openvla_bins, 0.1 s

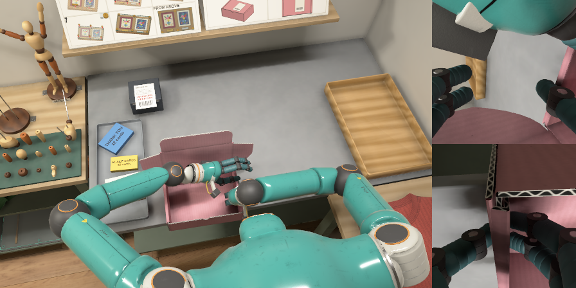R 73 177 1206, -7 20 98, -98 15 -11, 3, tips 0 -12 143, 12 9 144, -12 8 147. L 81 90 1158, 88 2 47, -40 57 72, 59, tips 0 39 146, 12 -37 146, -12 -37 147. Base. Camera 1944, 1 -52 -85

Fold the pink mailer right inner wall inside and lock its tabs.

128 128 128 128 128 128 1 128 128 128 128 128 128 128 128 128 128 130 132 128 128 128 120 128 128 128 128 128 128 128 128 128 128 128 128
